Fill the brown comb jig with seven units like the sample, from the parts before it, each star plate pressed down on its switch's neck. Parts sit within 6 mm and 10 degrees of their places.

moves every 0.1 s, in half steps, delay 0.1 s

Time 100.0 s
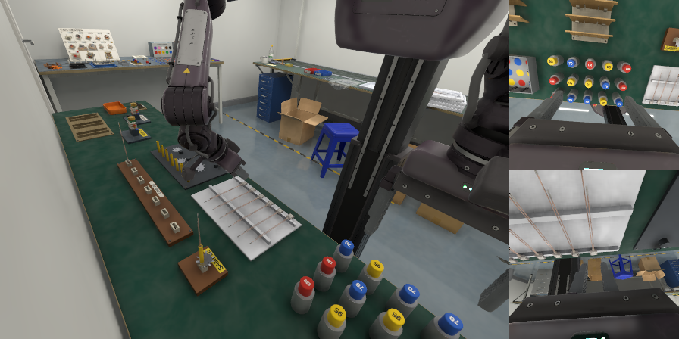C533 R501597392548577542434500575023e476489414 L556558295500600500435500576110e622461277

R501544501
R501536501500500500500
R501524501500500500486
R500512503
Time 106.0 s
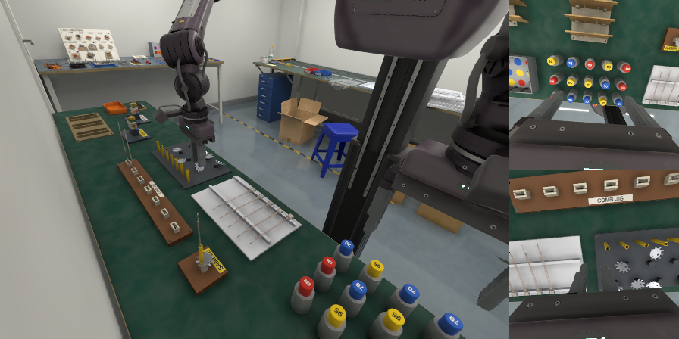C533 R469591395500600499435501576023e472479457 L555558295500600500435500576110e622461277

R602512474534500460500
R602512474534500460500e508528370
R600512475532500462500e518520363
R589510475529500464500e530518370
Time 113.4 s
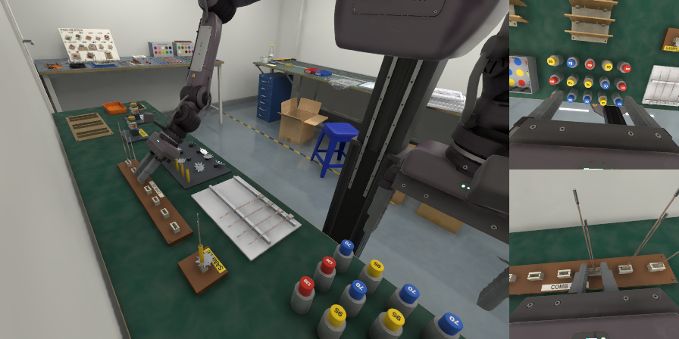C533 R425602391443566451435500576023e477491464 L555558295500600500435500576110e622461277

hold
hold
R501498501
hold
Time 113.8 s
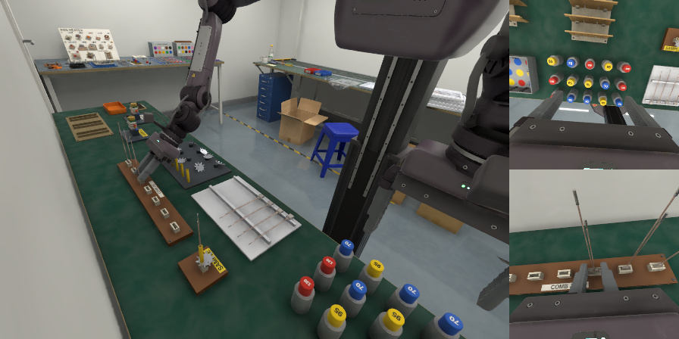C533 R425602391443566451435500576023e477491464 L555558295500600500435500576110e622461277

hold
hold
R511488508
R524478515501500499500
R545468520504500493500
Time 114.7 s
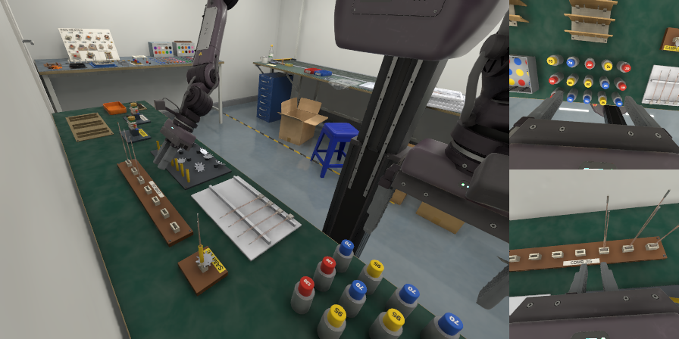C533 R442594394454579460435501576023e479482474 L556558295500600500435500576110e622461277

R596482477534500460500e474488452
R597486478535500459500
R599490480537500457500
R599496480538500459500
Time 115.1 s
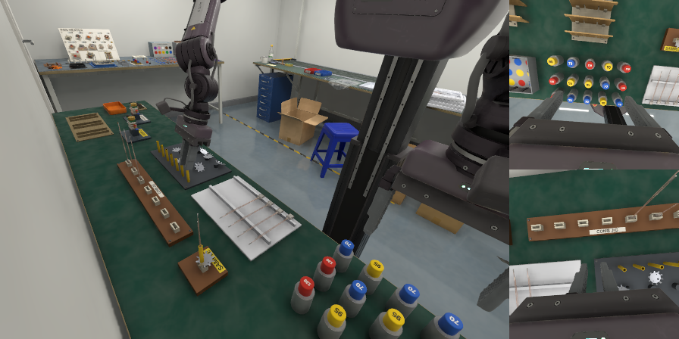C533 R463591389481596482435501576023e475479466 L555558295500600500435500576110e622461277

R599500480537500460500
R600506478537502460500
R600512478535502459500
R599512477535500459500e509530377
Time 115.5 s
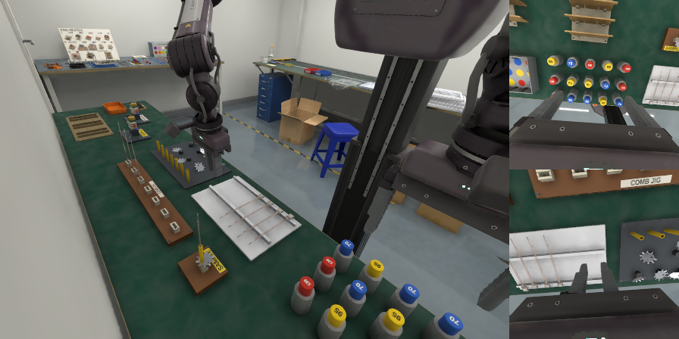C533 R485592384511599509435500576023e471483444 L555558295500600500435500576110e622461277

R599512480535500459500e519520370
R595512481532500462500e529514368
R586512481529500464500e540512377
R564506487522500474500e540516408
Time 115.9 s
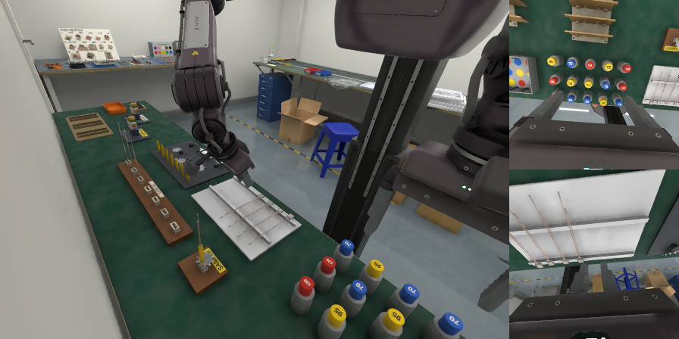C533 R506595380539586534435499576023e475488417 L556558295500600500435500576110e622461277

R541502493514500483500e532518445
R521502498
hold
hold
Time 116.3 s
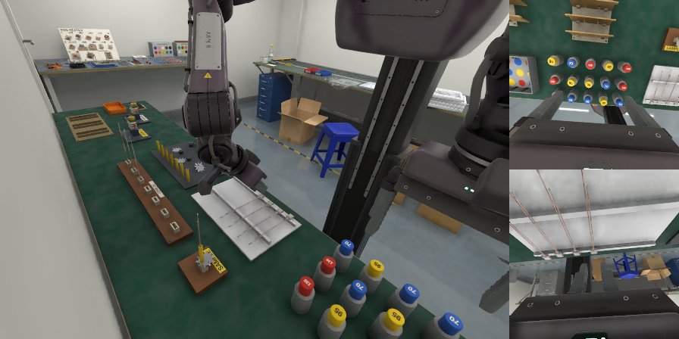C533 R514596378548577542435499576023e481491404 L556558295500600500435500576110e622461277

R500500503500500500500
hold
R501498504
hold
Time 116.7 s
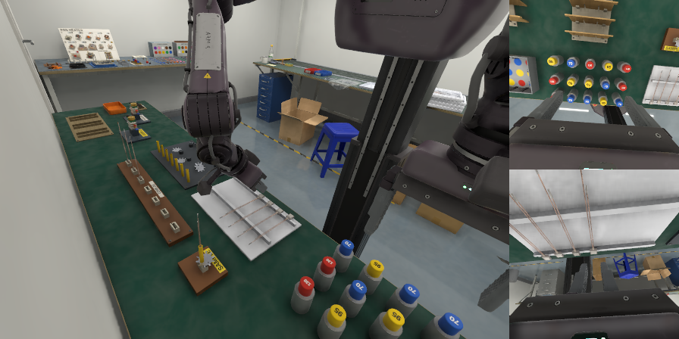C533 R513596378548577542435499576023e481491404 L556558295500600500435500576110e622461277

hold
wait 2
R499500504
hold
R500500506
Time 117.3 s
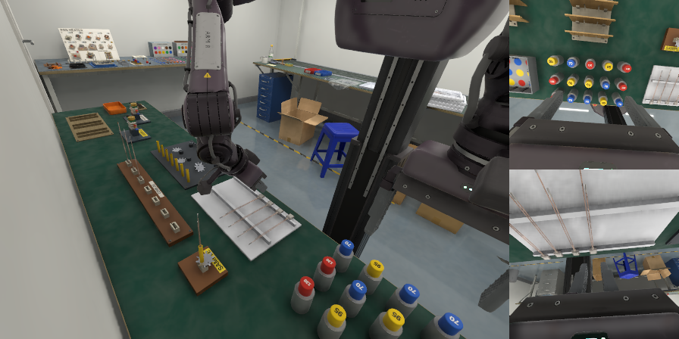C533 R513596378548577542435499576023e481491404 L556558295500600500435500576110e622461277

hold
hold
hold
R501508501
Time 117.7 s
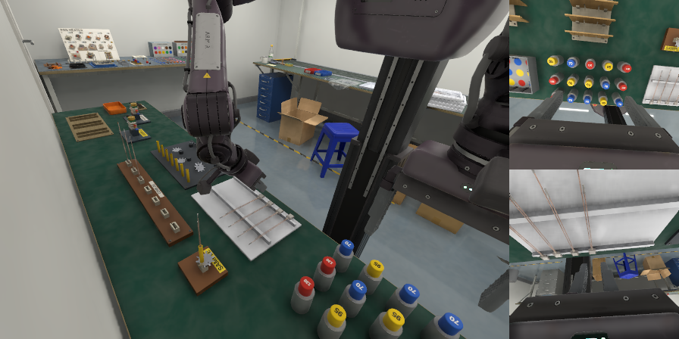C533 R513596378548577542435499576023e481491404 L556558295500600500435500576110e622461277

R501520501501500499500
R501534501
R500542500500500497500
R500536500
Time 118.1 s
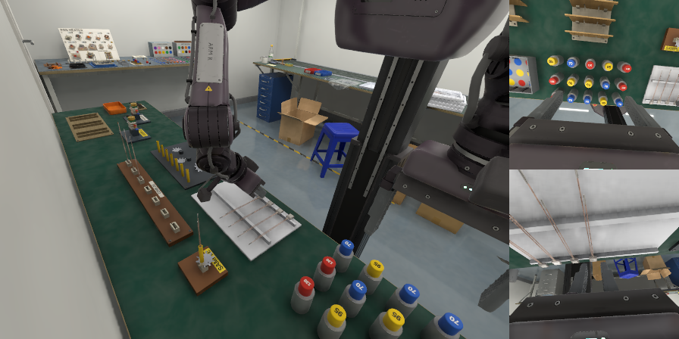C533 R513602378549576542435499576023e483494402 L556558295500600500435500576110e622461277

R501524501500500500486
R501512504
hold
hold
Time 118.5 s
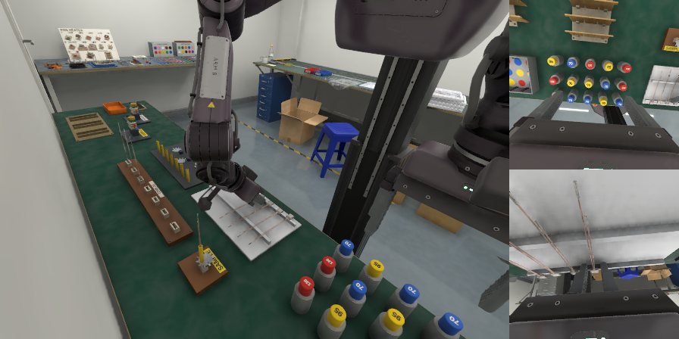C533 R513607378549576543435499576023e487498399 L556558295500600500435500576110e622461277

hold
hold
R500496503
R500482503499500501495
R494468503497500503500
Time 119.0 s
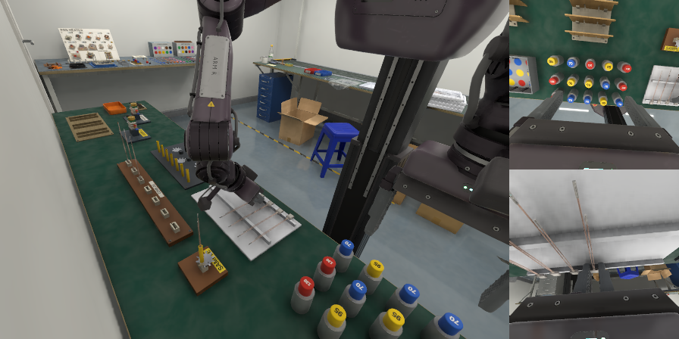C533 R513606378549576542435499576014e487498399 L556558295500600500435500576110e622461277

R465458507487500516500
R432454509475500528500
R412458506466500537500
R407466506465500541500
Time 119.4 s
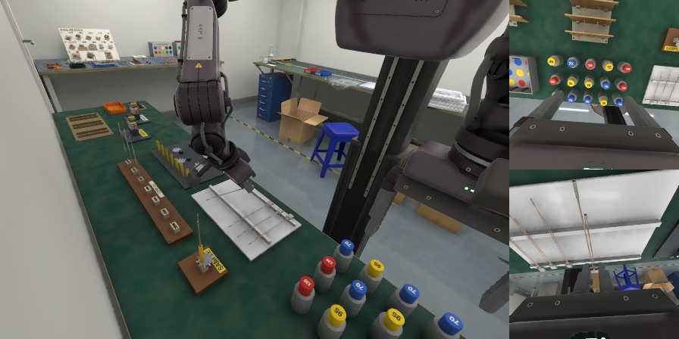C533 R505598378539585534435499576014e477489411 L556558294500600500435500576110e622461277

R404470506463500543500
R404474506462500544500
R405482505462500544500
R404490503464500545500e498478582
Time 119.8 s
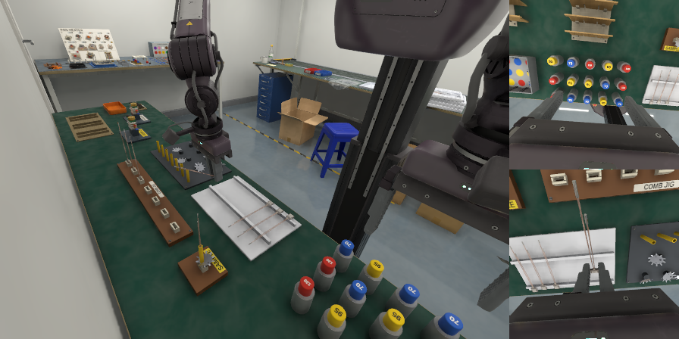C533 R481591379505600504435500576014e469477433 L556558295500600500435500576110e622461278

R402500505462500544500e506492579
R404506503462498544500e516518586
R402512505463500543500e520528582
R401516506462500544500e522532564
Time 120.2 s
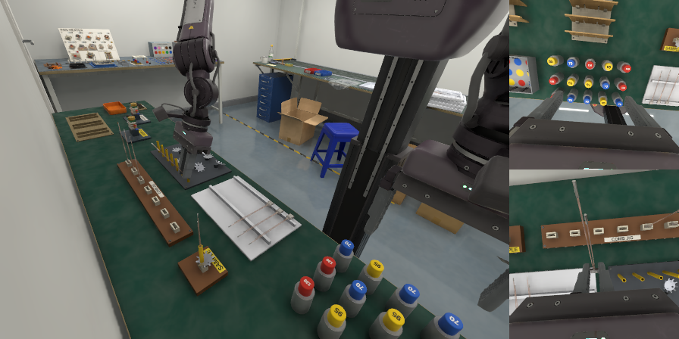C533 R459591379472593476435500576014e471476452 L556558295500600500435500576110e622461277

R404516506462500544500e521542544
R410514506466500543500e519548521
R432510506473500533500
R458506503482498521500
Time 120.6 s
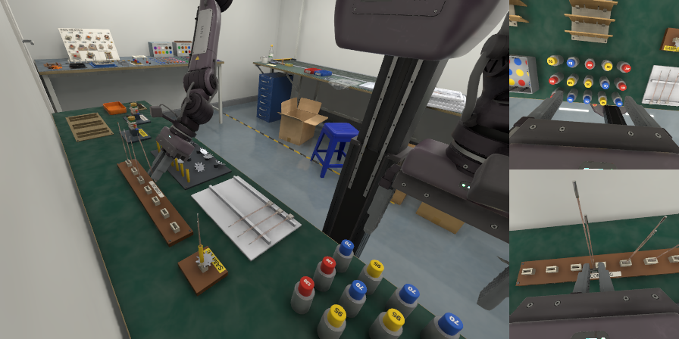C533 R438594381446571455436500577014e475484463 L555558295500600500435500576110e622461277

R482504499492498511500
hold
hold
hold
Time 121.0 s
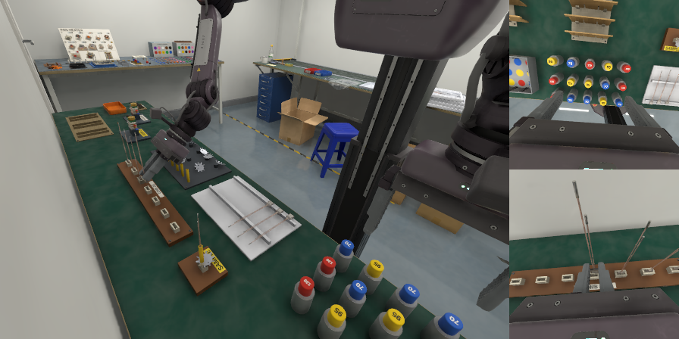C533 R434595381441564451435500576014e476488462 L555558295500600500435500576110e622461277

hold
hold
R504500499
R506500497
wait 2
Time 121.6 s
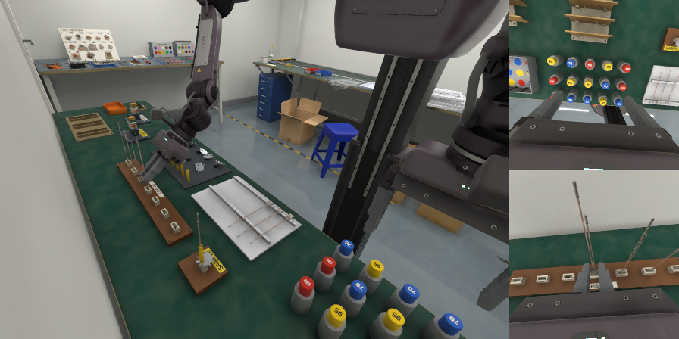C533 R435595381442564451435500576014e476488462 L555558295500600500435500576110e622461277

hold
R500510500
R499520499501500499500
R500522500
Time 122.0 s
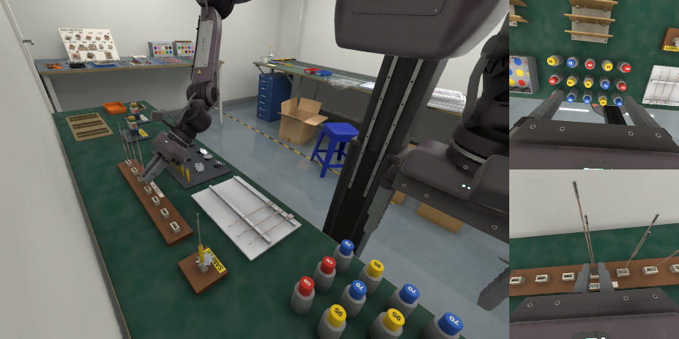C533 R435597380442565451435500576014e476489461 L556558295500600500435500576110e622461277

R501520499
R503518500
R501512501499500499510
R501506501499500499509
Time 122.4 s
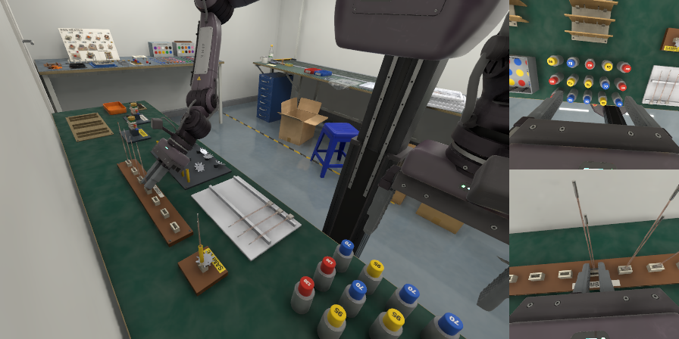C533 R435602380442565451435500576014e476492458 L555558295500600500435500576110e622461277

R501500501
hold
hold
hold
